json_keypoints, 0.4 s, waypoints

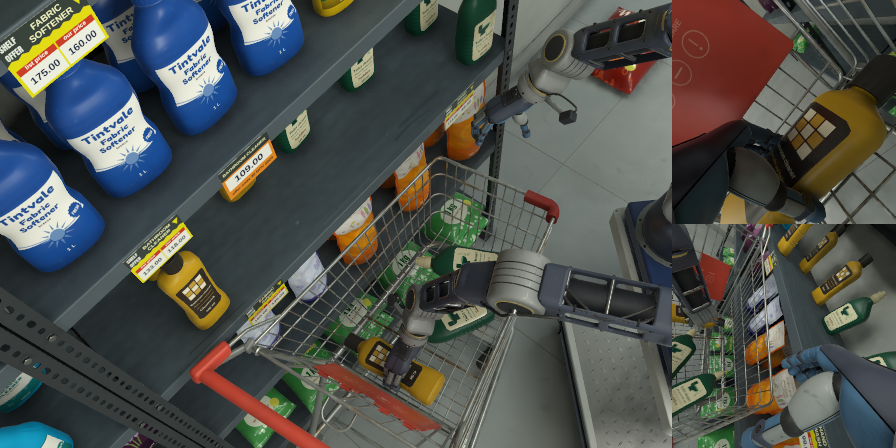R 522 -317 982, -1 3 -100, 100 1 0, 78, tips 13 -6 104, 18 84 105, 3 85 105, -10 85 102. L 779 -4 545, 3 4 -100, -60 -80 -5, 73, tips 13 3 105, 17 -84 106, 3 -80 106, -11 -81 103. Camera 708 463 2085, 12 -49 -87, -99 3 -15
{"right": {"points": [522.4, -321.0, 1101.6, 472.7, -317.4, 981.9, 570.9, -316.6, 981.4], "thumb": [12.7, -6.0, 104.3], "index": [17.7, 84.1, 105.3], "middle": [3.3, 85.4, 105.2], "ring": [-10.5, 85.3, 102.2]}, "left": {"points": [775.0, -9.1, 664.4, 750.7, -40.7, 542.1, 806.5, 33.1, 547.1], "thumb": [13.1, 3.0, 105.1], "index": [17.3, -84.1, 105.7], "middle": [2.9, -80.3, 105.6], "ring": [-11.0, -80.8, 102.5]}}

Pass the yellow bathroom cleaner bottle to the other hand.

{"right": {"points": [531.7, -317.1, 1109.7, 487.4, -302.1, 991.8, 569.6, -299.4, 989.9], "thumb": [12.7, 9.4, 105.4], "index": [17.6, 74.8, 106.0], "middle": [3.4, 78.7, 105.2], "ring": [-10.5, 80.4, 102.2]}, "left": {"points": [755.4, -20.0, 750.3, 735.4, -46.0, 628.7, 781.7, 14.4, 632.1], "thumb": [14.3, -44.6, 99.2], "index": [17.2, -61.7, 108.4], "middle": [3.6, -67.9, 104.6], "ring": [-10.5, -75.3, 103.0]}}
